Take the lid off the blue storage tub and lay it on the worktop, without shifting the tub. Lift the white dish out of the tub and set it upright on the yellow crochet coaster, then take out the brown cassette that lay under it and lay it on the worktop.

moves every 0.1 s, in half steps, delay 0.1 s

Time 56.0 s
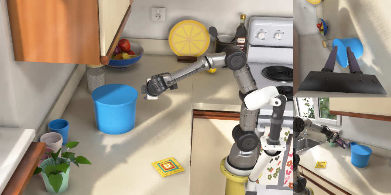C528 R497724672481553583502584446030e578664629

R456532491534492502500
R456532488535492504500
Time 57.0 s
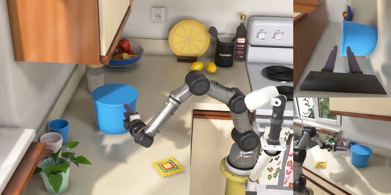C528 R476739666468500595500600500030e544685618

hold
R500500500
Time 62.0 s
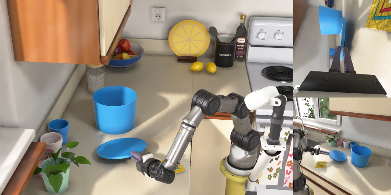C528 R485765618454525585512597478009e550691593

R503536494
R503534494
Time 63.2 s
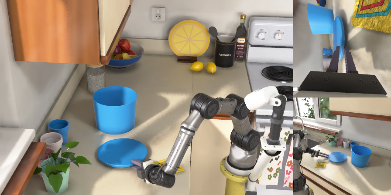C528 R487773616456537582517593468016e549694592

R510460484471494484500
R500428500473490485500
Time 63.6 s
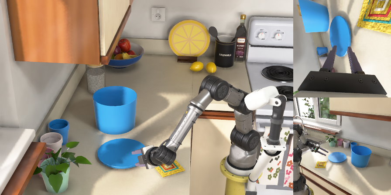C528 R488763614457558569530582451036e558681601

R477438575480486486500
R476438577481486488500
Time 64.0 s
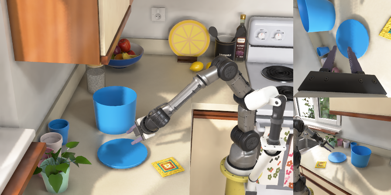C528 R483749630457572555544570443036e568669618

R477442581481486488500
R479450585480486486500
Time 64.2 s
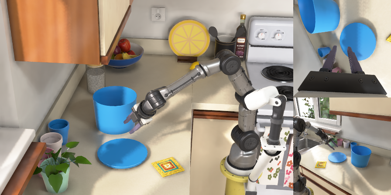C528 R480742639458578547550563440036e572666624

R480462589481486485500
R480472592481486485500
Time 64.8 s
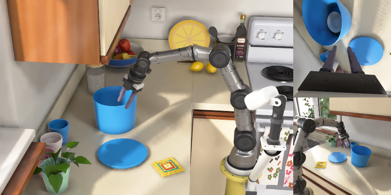C528 R474734670466592521568539438036e567666638

R489506592483488489500
R490504582486488489500
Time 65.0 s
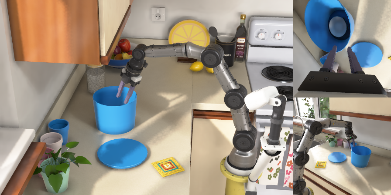C528 R473734681469594512572532439036e561669645

R493502562489492492500
R494502541493494496500
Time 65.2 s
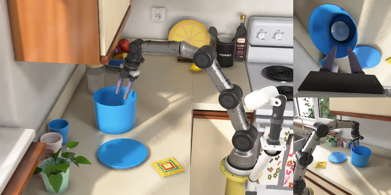C528 R472735690473596506576525440036e555673652

R496502521497496497500
R499502507
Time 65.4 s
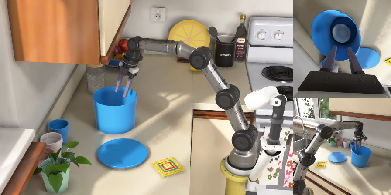C528 R471735693474596503578523441036e552676656

hold
hold
hold
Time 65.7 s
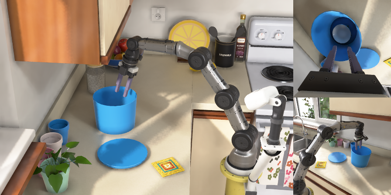C528 R471735694474597503578522441036e551676657

R503528500498500490500
R504558501497500477500
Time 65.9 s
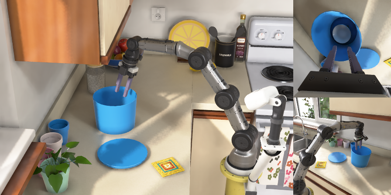C528 R472737694477597502578520441036e550677657

R506582500497500469500
R508592500498500468500
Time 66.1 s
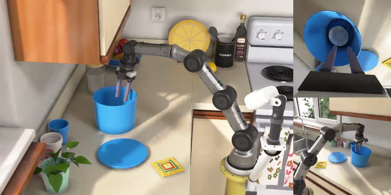C528 R472743694485599501580513441036e547680658

R506602500498502476500
R503600500498500487500
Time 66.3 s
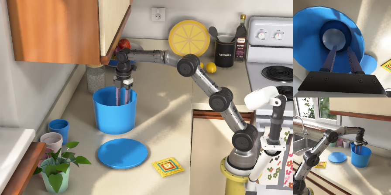C528 R473754694497600501581503441036e541685660

R503582500
R500558500
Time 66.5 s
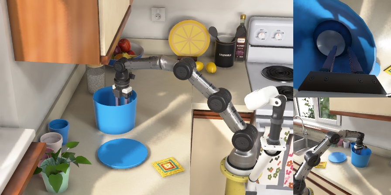C528 R473765694501600500581499441036e537689661

R500540500
R500528500
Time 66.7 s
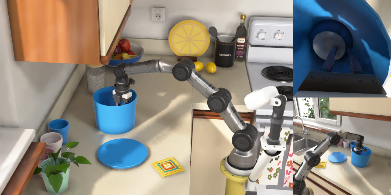C528 R473770694500600500581500441036e537691662

R500514500
hold
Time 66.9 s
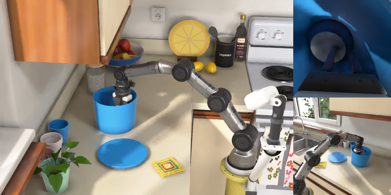C528 R473772694500600500581500441035e536692662

hold
R500506500500500500465
hold
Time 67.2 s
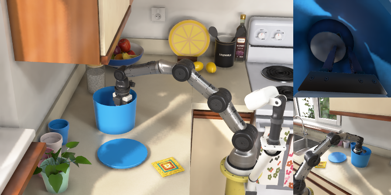C528 R473772694500600500581500441035e536691662

hold
hold
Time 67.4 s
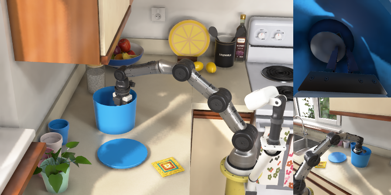C528 R473772694499600501581501441020e536691662

hold
hold
R501476499
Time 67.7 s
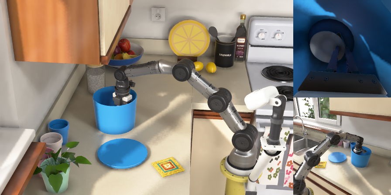C528 R473772694499600501581501441020e536691662

R501442499499502499500
R497410500500502508500
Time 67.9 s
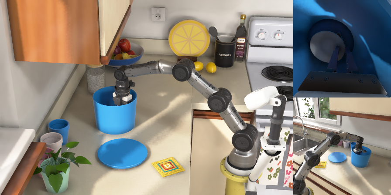C528 R473771694500600500581500441020e536691662

R496398501502500516500
R493396502503500525500
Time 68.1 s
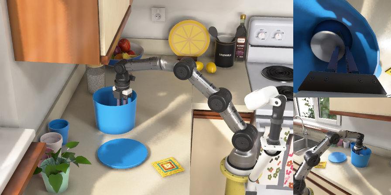C528 R473762694498600500580502440020e539688661

R494404500505500532500
R498406493505500535500
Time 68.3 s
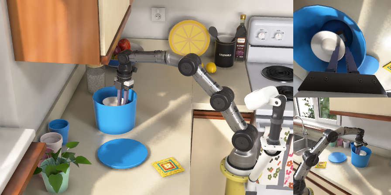C528 R472750694489599501580510441020e544683659

R507410479503500531500
R527434451502500518500
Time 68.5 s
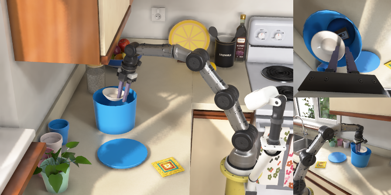C528 R472740693476597503578521441019e551677657

R548464427
R558486414500500497500
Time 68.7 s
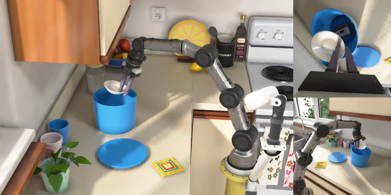C528 R474732688468595504576528441019e559671652

R562498413497500492500
R561506414497500489500
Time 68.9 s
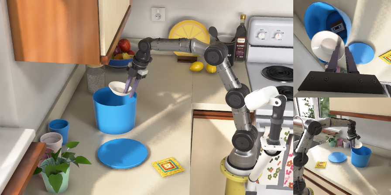C528 R482730677469595504576527441019e570665643

R561512414498500487500
R561520414500498489500
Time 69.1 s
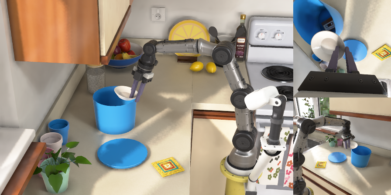C528 R488731669472596503577524441019e573664641

R561526414498498490500
R558534417497500489500
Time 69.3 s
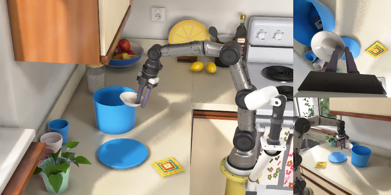C528 R494733660476597503578521441019e578662637

R557540418497500489500
R557546421497500489500
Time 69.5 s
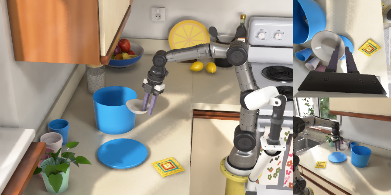C528 R501737651480598502579517441019e583662634

R555548423498500490500
R554550424500500489500
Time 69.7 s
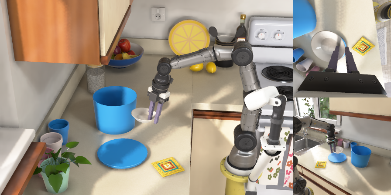C528 R507742642484599502579514441019e587661632

R554550424497500489500
R555552423497500489500
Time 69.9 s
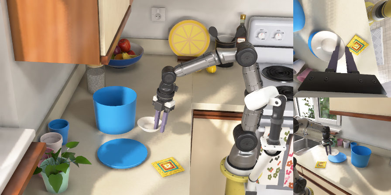C528 R513748633488599502580511441019e589661631

R554550424498500490500
R551546430498500490500
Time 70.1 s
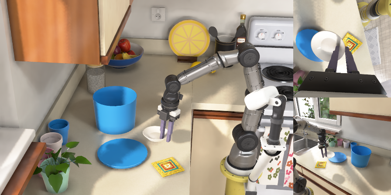C528 R519753625492600501580507441019e590662630

R544540437497500492500
R532532453498500493500
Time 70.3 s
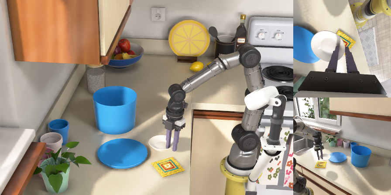C528 R525759617496600501580504441019e591662629

R521520470499500496500
R512510484
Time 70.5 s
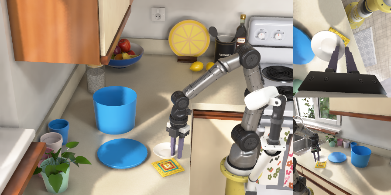C528 R529763611499600501581501441019e589663628

R504502493499500499500
hold
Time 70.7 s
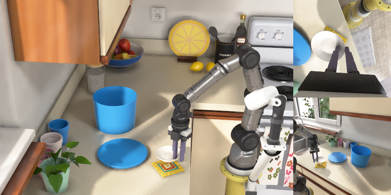C528 R530764610500600500580501441019e590663628

hold
hold
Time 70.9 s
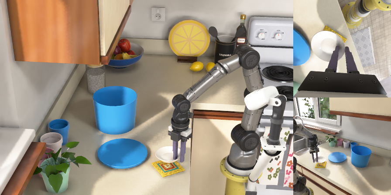C528 R530764609500600500580500441019e589663628

R499518501
R499536501
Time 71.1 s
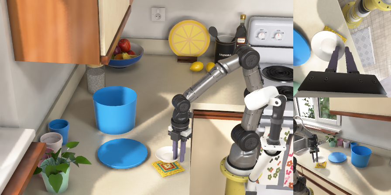C528 R530764609500600500580500441019e589663628

R499538501e474500492
R497532500
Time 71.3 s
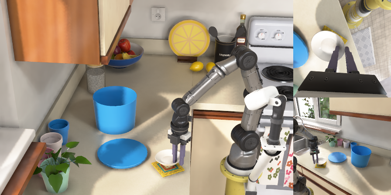C528 R530769610500600500581500441019e587663627

R497524500
R500516500
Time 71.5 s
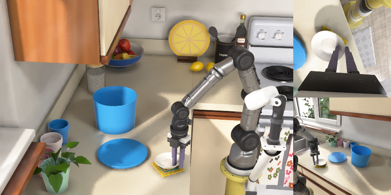C528 R530772610500600500580500441019e584663627

R500508500
R503506500500500500517
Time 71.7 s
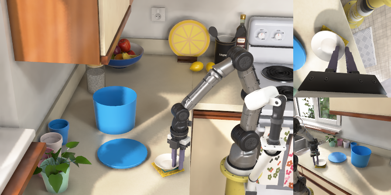C528 R529773610499600500580501441019e583664626

hold
hold
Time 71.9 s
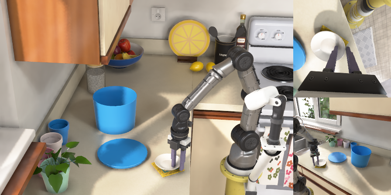C528 R530774610499600501580501440034e583664626

hold
hold
